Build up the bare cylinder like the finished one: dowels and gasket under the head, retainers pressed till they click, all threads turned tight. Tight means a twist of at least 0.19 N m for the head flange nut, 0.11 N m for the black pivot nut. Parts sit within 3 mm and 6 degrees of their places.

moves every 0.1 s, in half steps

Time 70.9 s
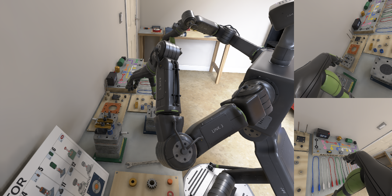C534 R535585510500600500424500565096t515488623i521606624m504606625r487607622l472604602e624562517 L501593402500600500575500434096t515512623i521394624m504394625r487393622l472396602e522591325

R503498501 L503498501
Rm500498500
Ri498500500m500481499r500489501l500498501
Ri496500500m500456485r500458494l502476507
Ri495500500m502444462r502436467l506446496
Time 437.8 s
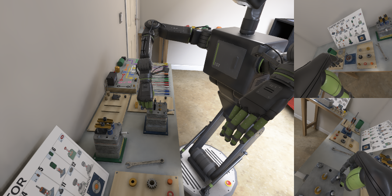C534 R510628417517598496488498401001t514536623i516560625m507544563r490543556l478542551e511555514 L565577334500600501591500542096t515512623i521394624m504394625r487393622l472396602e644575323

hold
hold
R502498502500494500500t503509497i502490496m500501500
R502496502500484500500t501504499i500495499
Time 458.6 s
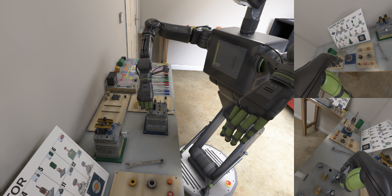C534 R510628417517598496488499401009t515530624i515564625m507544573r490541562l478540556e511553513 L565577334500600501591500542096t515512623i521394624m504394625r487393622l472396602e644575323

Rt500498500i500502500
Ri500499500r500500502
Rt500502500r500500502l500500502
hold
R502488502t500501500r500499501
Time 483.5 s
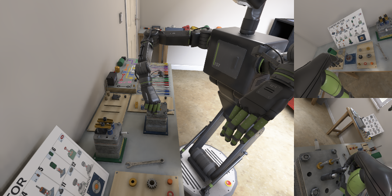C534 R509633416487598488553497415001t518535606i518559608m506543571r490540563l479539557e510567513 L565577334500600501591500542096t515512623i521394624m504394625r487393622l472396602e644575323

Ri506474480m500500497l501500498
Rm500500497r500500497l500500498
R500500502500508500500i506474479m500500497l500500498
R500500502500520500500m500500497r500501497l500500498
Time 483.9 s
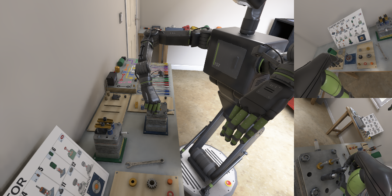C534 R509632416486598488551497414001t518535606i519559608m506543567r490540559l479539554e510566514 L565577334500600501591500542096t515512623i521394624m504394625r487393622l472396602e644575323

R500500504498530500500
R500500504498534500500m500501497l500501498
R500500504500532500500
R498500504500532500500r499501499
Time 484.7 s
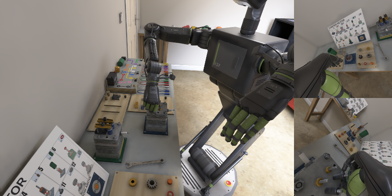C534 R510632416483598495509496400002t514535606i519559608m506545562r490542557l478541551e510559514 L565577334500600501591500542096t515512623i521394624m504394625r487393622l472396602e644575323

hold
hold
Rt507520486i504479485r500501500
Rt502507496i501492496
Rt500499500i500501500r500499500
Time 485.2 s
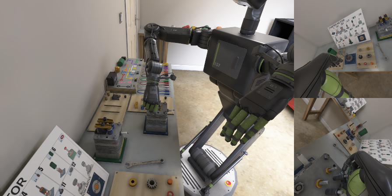C534 R510632416483598495507496400003t514535606i519559609m506545562r490543556l478541551e510559514 L565577334500600501591500542096t515512623i521394624m504394625r487393622l472396602e644575323

Rt500497500i500503500r500499500
Rt500494502i499506500
Rt502492501i499508499m500499505r500499504l500500503
Rt503495499i499506499m500499506l500499503
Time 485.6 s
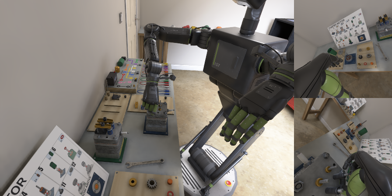C534 R509633417483598495507496400012t515528607i518566608m506545565r490541558l478541553e510560515 L565577334500600501591500542096t515512623i521394624m504394625r487393622l472396602e644575323

Rt503498499i499502500m500500506r500499505l500499504
Rm500500506r500499506l500499505
Rm500500505l500500503
Rm500499505r500501503l500500502
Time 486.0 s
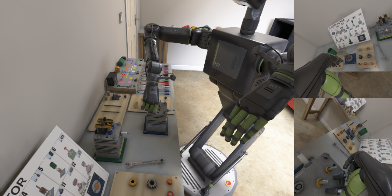C534 R509633416483598495507496400013t517527607i517567608m506544572r490540565l478540557e510560515 L565577334500600501591500542096t515512623i521394624m504394625r487393622l472396602e644575323

R500498502r500500502l500500501
Rr500500501
hold
Rl501499502
R502498502500496500500
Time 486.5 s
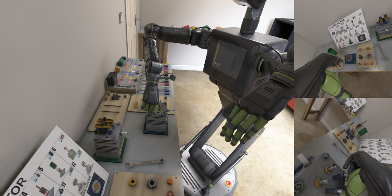C534 R509633416483598495507496400013t517527607i517567608m506544574r490540566l478539559e510560514 L565577334500600501591500542096t515512623i521394624m504394625r487393622l472396602e644575323

R502498502500480500500l501499501e500474490
R500498502500464500500
R498498502500456500500e500510500
R500500500500452500500e498554508 Le498502500
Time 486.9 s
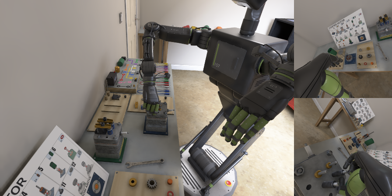C534 R509633416484598491533497406013t517527607i517567608m506544574r490540566l479539560e510558513 L565578334500600501591500542096t515512623i521394624m504394625r487393622l472396602e644576323

R502500502500442500500e500584504
R500496502498430500500e501584484
R502502504500420500500
R502498500500412502500
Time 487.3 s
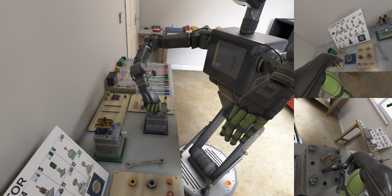C534 R509633416491598484577497436013t517527607i517567608m506544574r490540566l479539560e510573510 L565577335500600501591500542096t515512623i521394624m504394625r487393622l472396602e644575323

R504498498500408502500
R504498500500420500500
R502500502500438500500
R502500504500466502500
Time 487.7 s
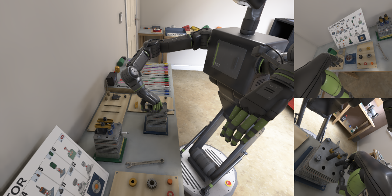C534 R510633415500598481599497484013t517527607i517567608m506544574r490540566l479539560e510577495 L565577334500600501591500542096t515512623i521394624m504394625r487393622l472396602e644575323

hold
hold
hold
R500498502t501505500i501494500
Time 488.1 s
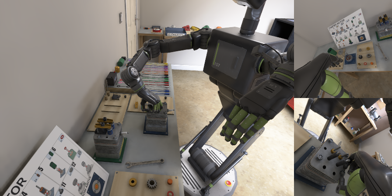C534 R510633415500598482599497486013t517527607i517567608m506544574r490540566l479539560e510577494 L565577335500600501591500542096t515512623i521394624m504394625r487393622l472396602e644575323

hold
Ri501494500
Ri500494500
Rt500501500i501494500
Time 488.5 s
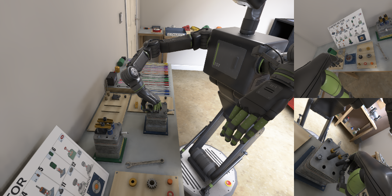C534 R510633415500598482599497485004t518532607i518559609m506544574r490540566l479539560e510577493 L565577334500600501591500542096t515512623i521394624m504394625r487393622l472396602e644575323

Rt500502500i500499500
Rt500503500i500500499
Rt500504500
Rt500504500
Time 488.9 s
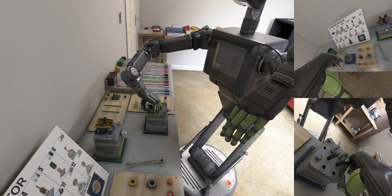C534 R510633415500598482599498485002t518535607i518560609m506544574r490540566l479539560e510577493 L565577334500600501591500542096t515512623i521394624m504394625r487393622l472396602e644575323

Rt501505497i502492496m500500499
Rt502515490i504482488m500500497r500500498l500500498
Rt504524482i506474480r500500497
Rt504526481i506473479m500500497l501500497
Rm500500497r500500497
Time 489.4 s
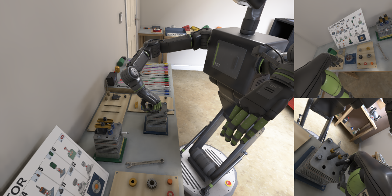C534 R510633415500598482599497485002t518535606i518560609m506544571r490540563l479539557e510577493 L565577334500600501591500542096t515512623i521394624m504394625r487393622l472396602e644575323

R500498502500504500500m500500497r500500497l501501497
R500498502500518500500m500500497
R500498504500530500500i507473478m500500497r500500497l500500498e497494528
R500498502498536500500m500500497l500500498
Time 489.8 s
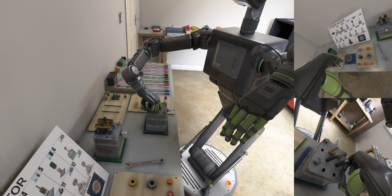C534 R510633415498598482595497470001t516536606i518560609m506544567r490540560l479539554e510576497 L565577335500600501591500542096t515512623i521394624m504394625r487393622l472396602e644575323

R500498502498538500500m500500497r500501497l500500498
R500498502500538500500
R500498502500536500500m500501497l500501498
R502498502500536500500
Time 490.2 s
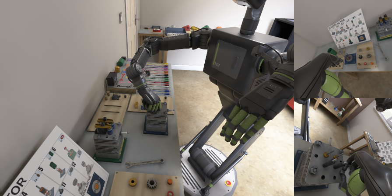C534 R509633415493598483584497445001t515536607i518559608m506544564r491541557l479540552e510576505 L565577334500600501591500542096t515512623i521394624m504394625r487393622l472396602e644575323

R502498502498532500500r499501499
R502498504498518500500
Rt507526480i506474480r499501499l500501499
hold
R502498504500500500500
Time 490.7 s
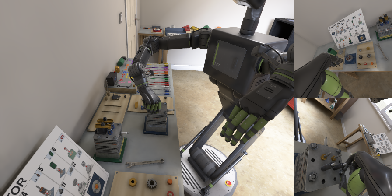C534 R509633415491598484577496436001t515536607i518559608m506545563r490542556l478541551e510576509 L565577334500600501591500542096t515512623i521394624m504394625r487393622l472396602e644575323

Rt505518488i504481489r500501500
Rt501505498i501495498r500500501
Rt500498500i500501500r500499500
Rt500496500i500504500r500499500
Rt501493499i499507499m500500501r500500501l500499501
Rt503492500i499508499m500499505r500499504
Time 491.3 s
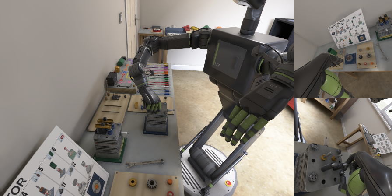C534 R509633416491598484577496436007t514532607i518562608m506545563r490541557l478541551e510576509 L565577334500600501591500542096t515512623i521394624m504394625r487393622l472396602e644575323

Rt502495500i499504500m500499506l500499504
Rt502499500i500501500m500500506r500499507
Rm500500506l501499506
Rm500500505
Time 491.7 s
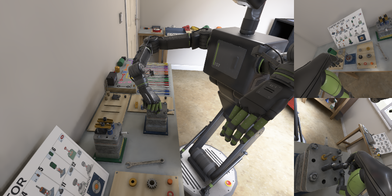C534 R509633416491598484577496436013t517527607i517567608m506544570r490540564l478540555e510576509 L565577334500600501591500542096t515512623i521394624m504394625r487393622l472396602e644575323

Rr500500502l501499504
Rm500500502l500500502
Rr500500501
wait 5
R502496502
R502480502e498486500
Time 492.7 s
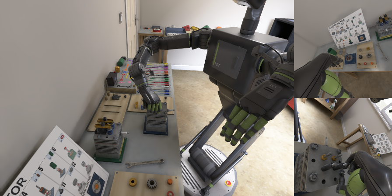C534 R509633415491598484577496436013t517528607i518567608m506544574r490540566l478539559e510576509 L565577334500600501591500542096t515512623i521394624m504394625r487393622l472396602e644575323

R502462502e496474500
R500444504
R502432506500506500500
R502440514500530500500
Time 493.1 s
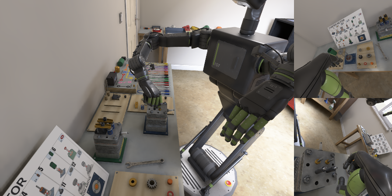C534 R509622416491598484575497434013t517528607i518567608m506544574r490540566l478539559e510569510 L565577334500600501591500542096t515512623i521394624m504394625r487393622l472396602e644575323

R505462526500554500500
R505482532500568500500e512462562
R505494532500572500500e514458554
R505500530500572500500
